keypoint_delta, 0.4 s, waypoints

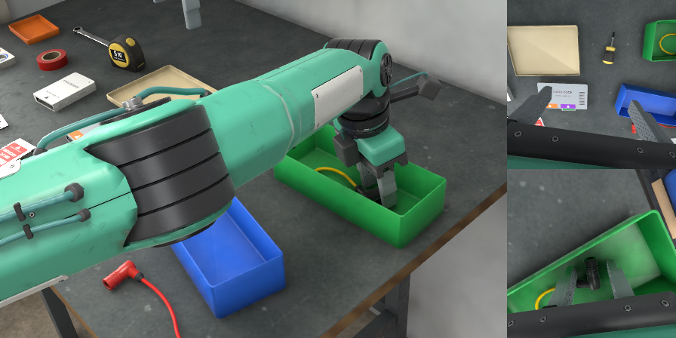R 118 606 715, 16 98 6, 39 -1 -92, 44. L -154 380 895, 0 100 0, 50 0 -87, 110. Camera 627, -6 61 79, 99 10 0

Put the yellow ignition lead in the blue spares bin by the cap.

R500500499517500461483501542 L500500500500500500500500500
